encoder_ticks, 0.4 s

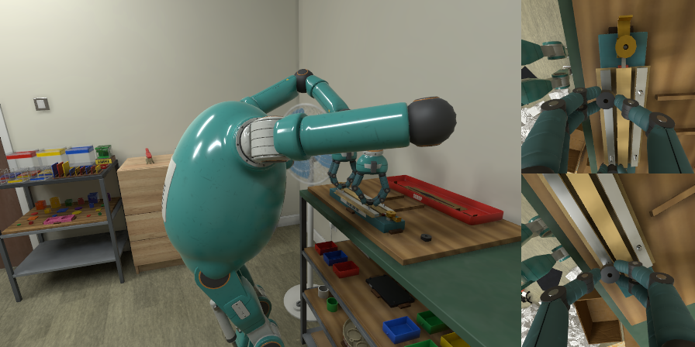R joints 100 68 -78 125 -85 82 -74, 389 -163 931, 0 0 -100, 88 -47 0, 16, tips 0 -17 145, 12 16 146, -12 17 146. L joints 130 39 -106 109 -70 61 80, 394 3 932, 0 1 -100, 99 -12 0, 16, tips 0 16 145, 12 -17 146, -12 -17 146. Torso joints 449. Base. Camera -149 -908 1280, 24 93 -28, 96 -26 -4
3190,2827,1155,3470,1079,2978,1208,16,0,-17,145,12,16,146,-12,17,146,3523,2491,847,3288,1255,2745,2955,16,0,16,145,12,-17,146,-12,-17,146,449,0,0,2048

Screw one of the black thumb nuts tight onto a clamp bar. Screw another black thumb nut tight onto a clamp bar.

3188,2822,1155,3469,1075,2974,1217,1,0,-1,138,12,4,142,-12,5,142,3522,2485,844,3283,1254,2737,2983,1,0,0,138,12,-4,141,-12,-4,142,449,0,0,2048
